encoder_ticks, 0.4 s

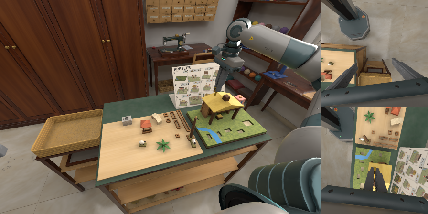R joints 108 80 -92 104 -83 104 -52, 484 -545 1089, 0 1 -100, 98 -21 0, 7. L joints 113 61 -88 122 -68 102 -116, 462 317 1150, 0 0 -100, 0 100 0, 128. Torso joints 715. Base. Head -27 41. Camera 129 -39 1448, 67 -34 -66, -45 -89 0
3279,2957,997,3234,1109,3231,1452,7,3338,2739,1045,3437,1272,3212,728,128,715,0,0,2048,1741,2520

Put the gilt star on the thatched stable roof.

3242,2994,1004,3092,1047,3220,1264,0,3338,2739,1044,3436,1272,3213,728,128,715,0,0,2048,1742,2520
